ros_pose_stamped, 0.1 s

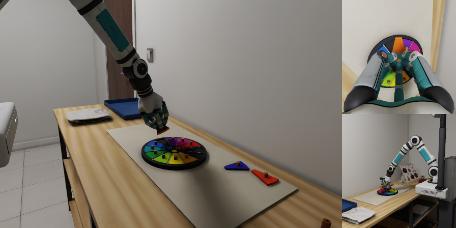R 642 85 102, 42 4 -91, 35 -93 13, 8, tips 0 -13 146, 12 -4 147, 7 9 147, -6 9 147, -11 -4 147. Base. Camera 244 -625 386, 52 81 -28, 85 -53 3
pose: {position: {x: 0.6418, y: 0.0853, z: 0.1021}, orientation: {x: 0.957, y: 0.190, z: 0.216, w: 0.023}}
gripper: {position: 0.0078}
thumb: {thumb_x: 0.0000, thumb_y: -0.0130, thumb_z: 0.1463}
index: {index_x: 0.0120, index_y: -0.0039, index_z: 0.1465}
middle: {middle_x: 0.0070, middle_y: 0.0092, middle_z: 0.1468}
ring: {ring_x: -0.0064, ring_y: 0.0091, ring_z: 0.1469}
little: {little_x: -0.0112, little_y: -0.0037, little_z: 0.1468}
base: {forward: 0.0000, left: 0.0000, turn_left: 0.000}

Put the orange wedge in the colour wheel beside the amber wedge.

pose: {position: {x: 0.6648, y: 0.0271, z: 0.0999}, orientation: {x: 0.932, y: 0.302, z: 0.188, w: 0.074}}
gripper: {position: 0.0000}
thumb: {thumb_x: 0.0000, thumb_y: -0.0079, thumb_z: 0.1435}
index: {index_x: 0.0039, index_y: -0.0017, index_z: 0.1423}
middle: {middle_x: 0.0019, middle_y: 0.0032, middle_z: 0.1427}
ring: {ring_x: -0.0014, ring_y: 0.0021, ring_z: 0.1420}
little: {little_x: -0.0030, little_y: -0.0007, little_z: 0.1420}
base: {forward: -0.0001, left: -0.0001, turn_left: 0.000}
